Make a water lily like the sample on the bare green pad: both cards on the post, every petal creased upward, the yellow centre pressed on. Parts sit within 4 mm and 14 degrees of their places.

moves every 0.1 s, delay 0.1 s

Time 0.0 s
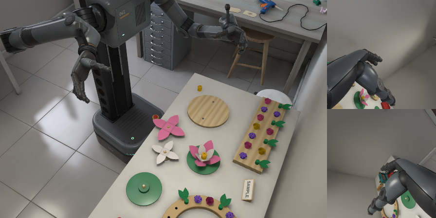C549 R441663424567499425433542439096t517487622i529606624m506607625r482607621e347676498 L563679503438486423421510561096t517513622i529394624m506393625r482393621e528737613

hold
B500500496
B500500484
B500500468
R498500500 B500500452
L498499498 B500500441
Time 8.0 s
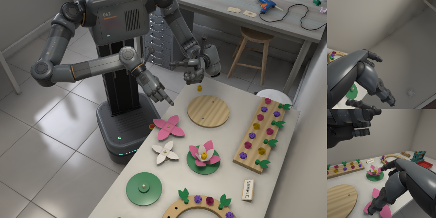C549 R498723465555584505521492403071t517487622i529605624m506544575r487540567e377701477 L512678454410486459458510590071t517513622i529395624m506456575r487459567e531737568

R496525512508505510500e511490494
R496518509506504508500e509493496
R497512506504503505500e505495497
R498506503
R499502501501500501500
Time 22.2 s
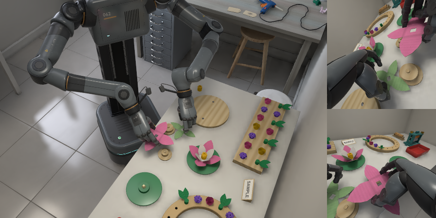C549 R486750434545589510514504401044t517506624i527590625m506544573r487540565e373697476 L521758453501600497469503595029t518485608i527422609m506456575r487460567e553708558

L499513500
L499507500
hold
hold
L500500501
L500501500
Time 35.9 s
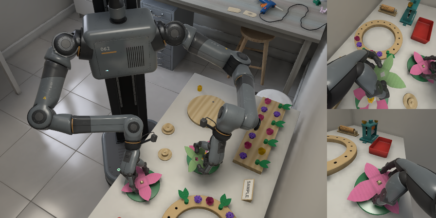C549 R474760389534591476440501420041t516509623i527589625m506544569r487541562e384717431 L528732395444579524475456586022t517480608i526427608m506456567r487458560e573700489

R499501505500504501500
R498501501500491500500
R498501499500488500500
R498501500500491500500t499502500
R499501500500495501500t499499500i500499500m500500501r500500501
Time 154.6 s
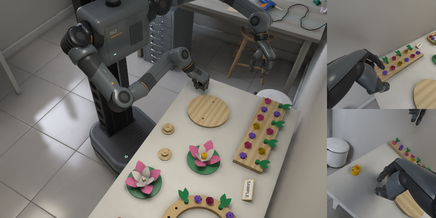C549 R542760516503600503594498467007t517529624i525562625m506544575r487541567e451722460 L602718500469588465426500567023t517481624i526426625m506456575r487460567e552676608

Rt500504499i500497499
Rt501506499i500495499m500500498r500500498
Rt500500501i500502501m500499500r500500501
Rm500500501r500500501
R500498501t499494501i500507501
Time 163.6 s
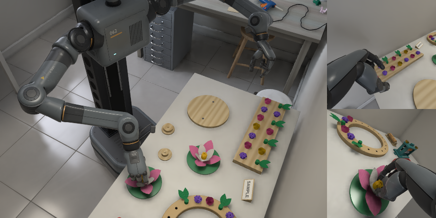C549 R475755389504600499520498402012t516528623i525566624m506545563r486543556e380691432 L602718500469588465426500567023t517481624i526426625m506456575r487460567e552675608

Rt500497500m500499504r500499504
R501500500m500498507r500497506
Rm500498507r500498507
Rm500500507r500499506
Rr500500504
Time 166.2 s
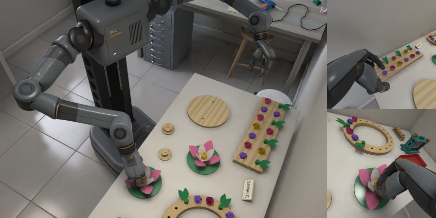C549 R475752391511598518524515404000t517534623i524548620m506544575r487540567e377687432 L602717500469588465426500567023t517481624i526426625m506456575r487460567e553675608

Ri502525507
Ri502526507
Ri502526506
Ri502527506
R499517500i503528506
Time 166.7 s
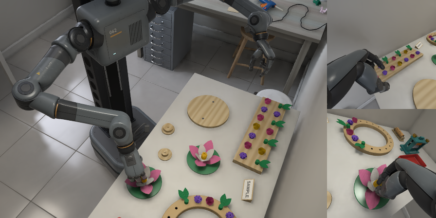C549 R475752391511598518524514404000t517534623i524553622m506544575r487540567e377687432 L601717500469588465426500567023t517481624i526426625m506456575r487460567e553676608

R499519500i503529506
R499522500i503530506
R499525500i503531506
R499526500i503532506
Ri503534506
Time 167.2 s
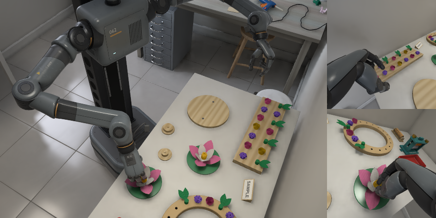C549 R475752391512598516524513404000t517534623i524551622m506544575r487540567e377688432 L601717501469588465426501567023t517481624i526426625m506456575r487460567e553675608

Ri503535506
Ri503537505
Ri504538505
R498527501i504539505
R498529501i504540505
R498530501
Ri504541505
Ri504542506
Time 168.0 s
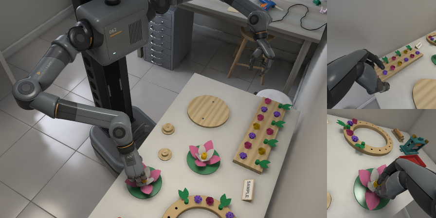C549 R475752391512598516524513404000t517534623i524552621m506544575r487540567e377688432 L601717501469588465426501567023t517481624i526426625m506456575r487460567e552675608

hold
hold
R498530501
R497531501
R497533502
R496534502
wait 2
R497524501
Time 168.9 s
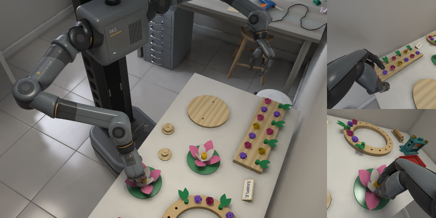C549 R475752391513598516525512404000t517534623i524552621m506544575r487540567e377688432 L601717501469588465426501567023t517481624i526426625m506456575r487460567e552675608

R502505495501500500500t500499500i504544505
hold
hold
Ri498482499
Ri497469499
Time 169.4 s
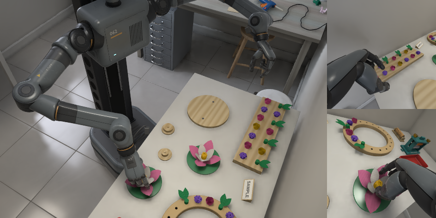C549 R476754389513598517525513404022t517531624i528594627m506544575r487540567e377688432 L602718499469588466426500567023t517481624i526426625m506456575r487460567e552676608

Ri497472498
hold
Ri499492498
Ri499492498
R499497501t500501499i500497499
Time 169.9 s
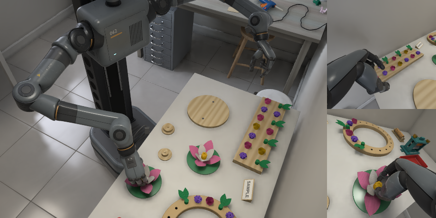C549 R476753389513598516525513404007t517531624i525564626m506544575r487540567e377688432 L602717500469588465426500567023t517481624i526426625m506456575r487460567e552675608

R499492502t500501500i500501500
R499490502497501502500t500499500
R500493501492503505500t500497500i501505500
R501497500489504506500t500492500i501507500
R502498500489504506500i501505499
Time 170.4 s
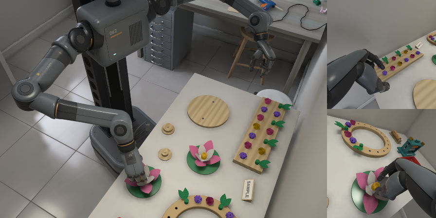C549 R475749390509599508521506403009t517530623i525567626m506544575r487540567e378688432 L602717500469588465426500567023t517481624i526426625m506456575r487460567e552675608

R501499499492504504500i500502499
hold
Ri500499500
R500500500
hold
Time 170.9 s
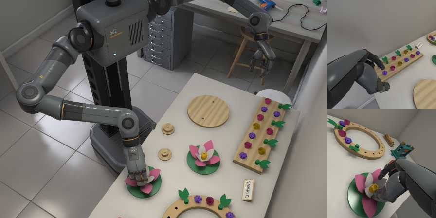C549 R475749389504600499517498402017t517524624i526569625m506544575r487540567e380690431 L602717500469588465426500567023t517481624i526426625m506456575r487460567e553675608

R500503501500498501500
R500509502500494501500
R499512501501493500500
R499512500501496500500
R500508500
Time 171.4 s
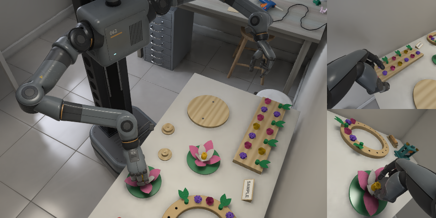C549 R475753389503600500525499403017t517524624i526569625m506544575r487540567e379691432 L602717500469588465426500567023t517481624i526426625m506456575r487460567e552675608

R500504501
hold
R500500500
Rt500505500i500496500
hold
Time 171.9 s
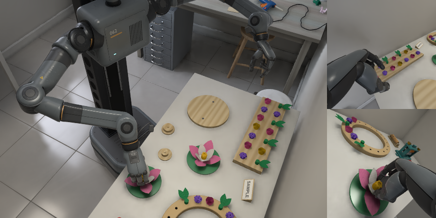C549 R475754390503600500525499403015t517524624i525568625m506544575r487540567e379691432 L602718500469588465426500567023t517481624i526426625m506456575r487460567e552675608

Rt500505500i500495500
Rt500504500i500495500
Rt500501500i500499500
Rt501505498i500495498m500500498r500500498
Rt501509497i499492497m500500497r500500497
Ri499491497m500500497
Rt501510498m500500497r500500497
Rm500500497r500500497
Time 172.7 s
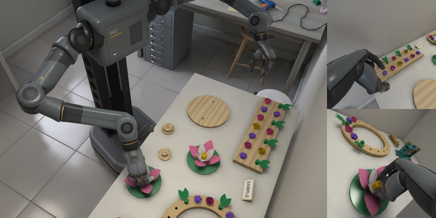C549 R475754390503600500525499403008t517529623i525563624m506544572r487540564e379691432 L602718500469588465426500567023t517481624i526426625m506456575r487460567e552675608

Rt501509498m500500497r500500497
Rm500500497r500500497
Rt501506499i500494499m500500497r500500497
Rt501503499i500497499m500500497r500501498
R500498500
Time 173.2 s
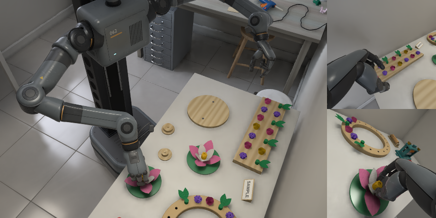C549 R475754390503600500525499403009t516529623i525564625m506544567r487541559e379691432 L602718500469588465426500567023t517481624i526426625m506456575r487460567e552675608

R500497500m500501500r500501500
R500496500m500500501r500500501
R500496500t501505499i500495499
Rt501507499
Ri499494499m500500498r500501499
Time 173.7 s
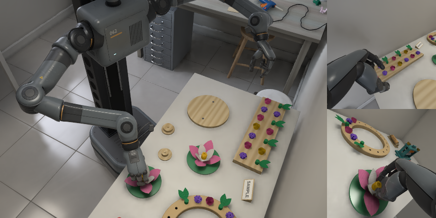C549 R475753389503600500525499403009t517529623i525564625m506544567r487541560e379691432 L602718500469588465426500567023t517481624i526426625m506456575r487460567e553675608

Rt501504499i500497499m500500499
hold
Rm500500501r500500501
Ri500496499
Rt501502500i500498500
R500499500t500500501i500500501m500500499r500500499
R500496500t500499500i500501500
R500492501t500498500i500502500
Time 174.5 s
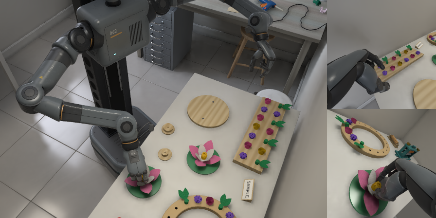C549 R475752389503600500525499403010t516528624i525564625m506544566r487542559e379690432 L602718500469588465426500567023t517481624i526426625m506456575r487460567e553675608

R500487501500500499500t501508498i499492498m500500508r500498507
R499481500500500498500t502517496i499484495m500500506r500499505
R493478498501501495500t500501500i500499500m500500508r500499507e489482503
R484477497502502490500t499499502i500501502e476474510
R475483495503503487500t499497502i500503503e468468516
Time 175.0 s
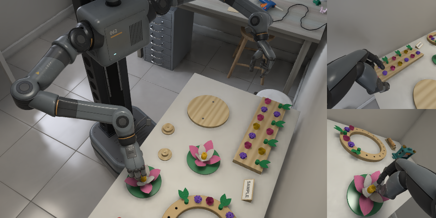C549 R473742389512599501523498403001t517534623i525559624m506544574r487540566e373682434 L602718500468588465426500567023t517481624i526426625m506456575r487460567e552675608

R468492494503504486500t500502501i500498501
R465498493503504485500t501510497i499490496m500500499r500500499
R465501493503503485500t502523491i498478489m500500497r500500497
R469507494503503485500t500500501i500501500m500500499r500499500
R474516495503503486500t500496502m500500501r500500501
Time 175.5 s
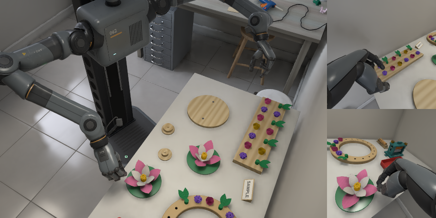C549 R456741385539592505515498401000t516541622i524551622m506544573r487540565e359663446 L602718500468588465426500567023t517481624i526426625m506456575r487460567e553675608

R482522498503502489500
R492523500502501493500
R498517500501501496500t500499500i500501501
R500508500
hold
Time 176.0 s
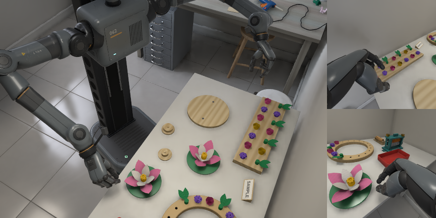C549 R451750385550586506513500401000t517537624i524556625m506544575r487540567e357666447 L602718500469588465426500567023t517481624i526426625m506456575r487460567e553675608

hold
hold
R502514499
R504526499500499501500
R509519501
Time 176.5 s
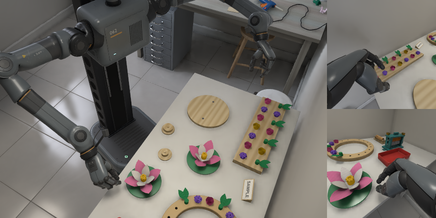C549 R452756385549587507514500401000t517537624i524556625m506544575r487540567e357672445 L602718500469588465426500567023t517481624i526426625m506456575r487460567e552675608

R516504504
R519491506
R519485506
R519484504
R518486503
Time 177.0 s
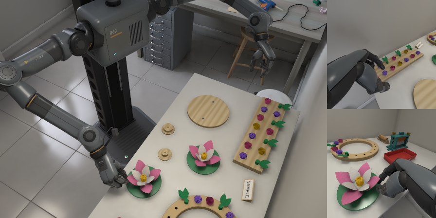C549 R462752387549587507514500401000t517537624i524556625m506544575r487540567e360675443 L602718500469588465426500567023t517481624i526426625m506456575r487460567e552675608

R513491501
R504497499
R484505493
R468509487
R471494487500497499500
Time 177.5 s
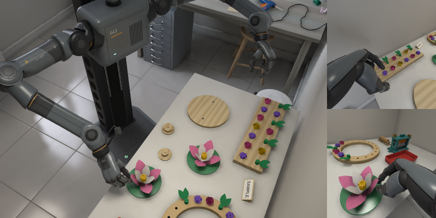C549 R458752384549587507514500401000t517537624i524556625m506544575r487540567e359673444 L602718500469588465426500567023t517481624i526426625m506456575r487460567e552675608

R485477488500493500500
R502477484500489500500
R515486480500486500500
R522494478500484500500
R524499478500484501500e525508479
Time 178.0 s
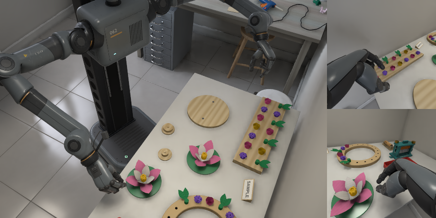C549 R460744375547586517535500406000t517537624i524556625m506544575r487540567e363669441 L602718500469588465426500567023t517481624i526426625m506456575r487460567e552675608

R526501478500484501500
R530500478499483501500
R534503481499482501500
R537508483500482500500
R537512487500483500500
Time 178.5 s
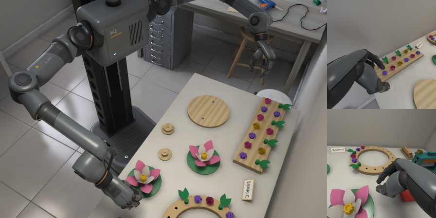C549 R477746365539586532563501423000t517537624i524556625m506544575r487540567e382681429 L602717500469588465426500567023t517481624i526426625m506456575r487460567e552675608

R534514492499486500500
R525511496499491500500
R511505499
hold
hold
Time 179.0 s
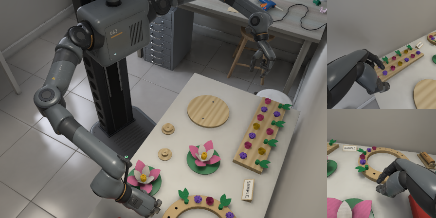C549 R488750363533587537574500433000t517537624i524556625m506544575r487540567e397689426 L602718500469588465426500567023t517481624i526426625m506456575r487460567e552676608

R498500499500500500500
hold
hold
R500515501
R499527503500499500500
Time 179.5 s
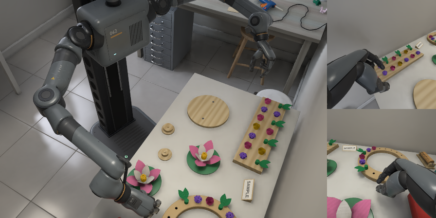C549 R488753363533587537574500433000t517537624i524556625m506544575r487540567e397690426 L602718500469588465426500567023t517481624i526426625m506456575r487460567e553676608

R494519507
R489505512
R482498518e470487505
R479496523e468483506
R487486522
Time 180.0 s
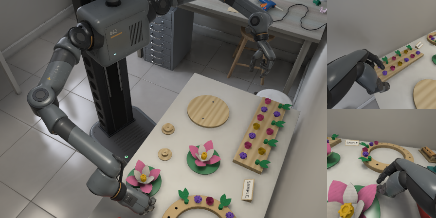C549 R481757371533587537575500433000t517537624i524556625m506544575r487540567e387688429 L602717500469588465426500567023t517481624i526426625m506456575r487460567e553675608

R498479519
R502484512
R502493503
R500503486
R498508473500500500500
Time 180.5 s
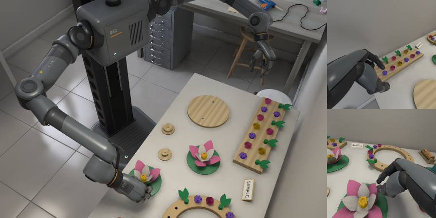C549 R480751374533587537575500433000t517537624i524556625m506544575r487540567e383684429 L602718500469588465426500567023t517481624i526426625m506456575r487460567e553675608

R499498478
R501483489t500497500i500502500
R500474497t500492500i501508500
R495474500499502500500t500487500i501513500
R480478500499507500500t500485500i501516500
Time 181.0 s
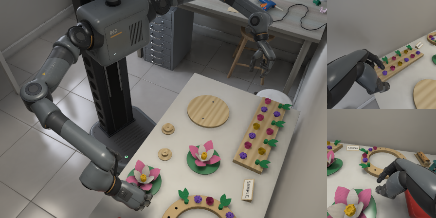C549 R480743367533587537574500433008t517530624i525563625m506544575r487540567e385683429 L602718500469588465426500567023t517481624i526426625m506456575r487460567e552675608

R463485499500513501500t500489500i501511500
R454490500500516501500
R452492500500517500500
R452493500500517500500
R453494500500517501500
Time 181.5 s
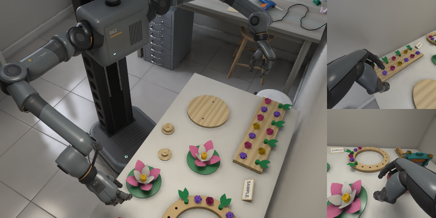C549 R456737366542587525551500414024t517519624i526574625m506544575r487540567e366668439 L602717500468588465426500567023t517481624i526426625m506456575r487460567e553675608

R454494500500517501500
R456495500500516501500
R465496500500512501500
R475497500500509500500
R488499500500505500500
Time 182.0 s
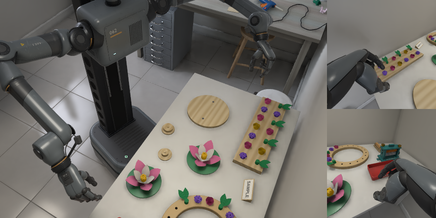C549 R435735366545588513527500404024t516519624i526574625m506544575r487540567e358655449 L602717500469588465426500567023t517481624i526426625m506456575r487460567e553675608

R496500500
R500500500
hold
hold
hold
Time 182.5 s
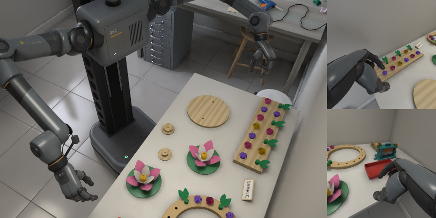C549 R434735366545588512526500403024t516519624i526574625m506544575r487540567e358655450 L602718500469588465426500567023t517481624i526426625m506456575r487460567e552675608

hold
hold
hold
hold
hold
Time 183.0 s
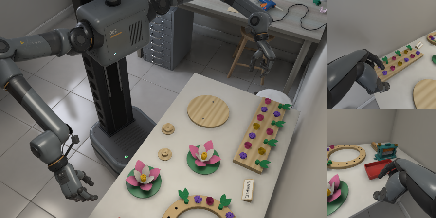C549 R434735366545588512526500403024t516519624i526574625m506544575r487540567e358655449 L602718500469588465426500567023t517481624i526426625m506456575r487460567e552675608

done
